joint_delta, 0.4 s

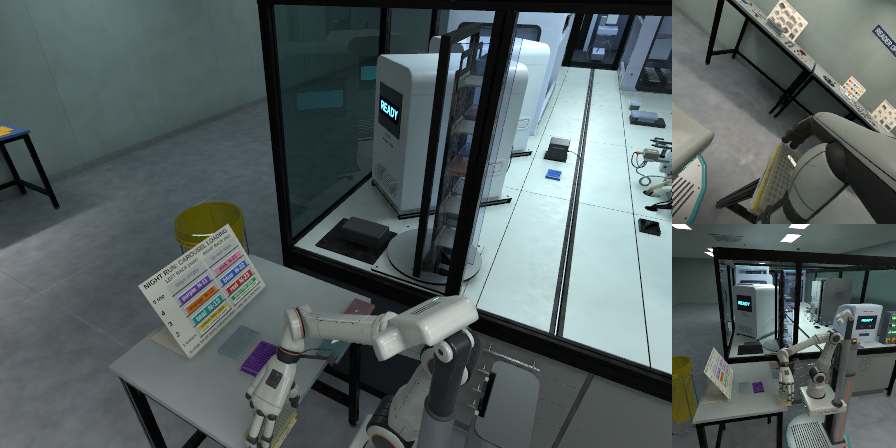R joints 2 -22 136 16 84 -133, 342 125 60, 5 2 -100, -1 100 2, 127, tips 21 -7 177, 34 142 178, 9 141 178, -14 60 83, -31 57 76. Torso joints 368. Base. Camera -116 588 1094, 43 -73 -53, -87 -50 -1

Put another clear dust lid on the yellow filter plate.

R500500499498503501499t500499500i500500500r500500500l501500501 B500500500
